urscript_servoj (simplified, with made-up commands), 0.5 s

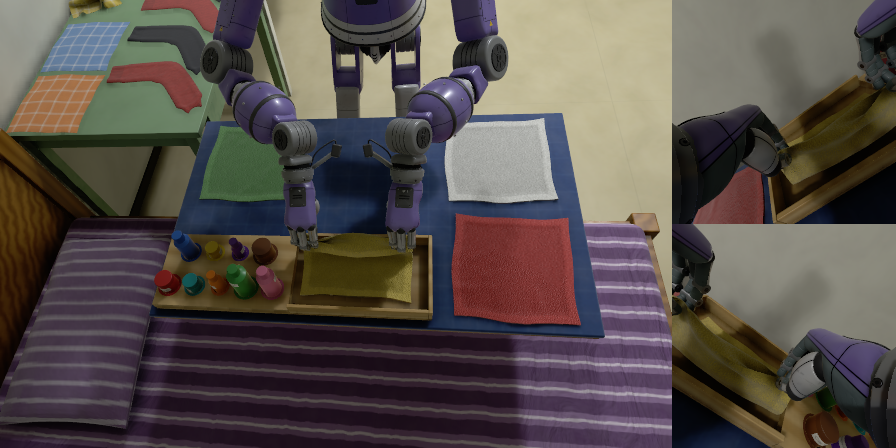R joints 58 26 -55 86 13 -61 50, 591 -97 101, 15 1 -99, 99 5 15, 1, tips 16 43 122, 20 60 126, 4 58 125, -12 52 122. L joints 48 15 -37 85 6 -64 35, 591 85 101, 14 -1 -99, -99 5 -14, 0, tips 15 -44 122, 18 -60 126, 4 -57 124, -12 -53 121. Torso joints 497. Base. Camera 1073 119 992, -50 -16 -85, -9 99 -13
right: servoj([1.0090, 0.4582, -0.9631, 1.5090, 0.2350, -1.0579, 0.8768])
right: rq_move(253)
right: set_thumb([0.016, 0.043, 0.122])
right: set_index([0.020, 0.060, 0.126])
right: set_middle([0.004, 0.058, 0.125])
right: set_ring([-0.012, 0.052, 0.122])
left: servoj([0.8445, 0.2677, -0.6469, 1.4917, 0.1010, -1.1191, 0.6144])
left: rq_move(255)
left: set_thumb([0.015, -0.044, 0.122])
left: set_index([0.018, -0.060, 0.126])
left: set_middle([0.004, -0.057, 0.124])
left: set_ring([-0.012, -0.053, 0.121])
set_torso([0.497])
set_base([0.000, 0.000, 0.0000])

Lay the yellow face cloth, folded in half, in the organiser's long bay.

right: servoj([1.0020, 0.4553, -0.9660, 1.4991, 0.2300, -1.0531, 0.8754])
right: rq_move(255)
right: set_thumb([0.019, 0.067, 0.110])
right: set_index([0.020, 0.039, 0.118])
right: set_middle([0.005, 0.050, 0.121])
right: set_ring([-0.012, 0.053, 0.122])
left: servoj([0.8338, 0.2675, -0.6484, 1.4868, 0.0939, -1.1065, 0.6183])
left: set_thumb([0.019, -0.066, 0.110])
left: set_index([0.020, -0.040, 0.118])
left: set_middle([0.004, -0.051, 0.121])
left: set_ring([-0.012, -0.054, 0.121])
